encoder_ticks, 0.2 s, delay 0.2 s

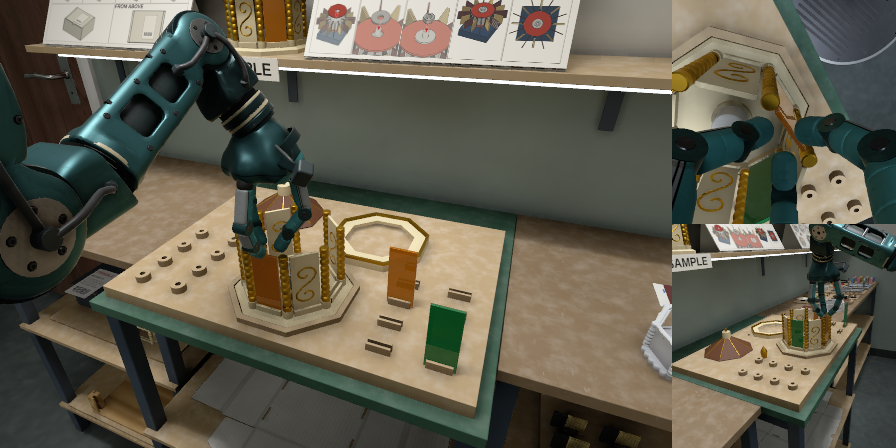R joints 18 -4 119 -35 -99 -127, 322 -144 949, -8 5 -100, -11 99 5, 18, tips 0 -17 153, 15 9 152, -15 9 152. Torso joints 811. Base. Camera -156 -240 1242, 87 1 -49, 0 -100 -1
2258,2008,3397,1648,922,602,18,0,-17,153,15,9,152,-15,9,152,811,0,0,2048

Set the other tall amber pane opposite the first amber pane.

2389,2065,3368,1693,983,500,20,0,-18,153,16,10,152,-15,9,153,811,0,0,2048
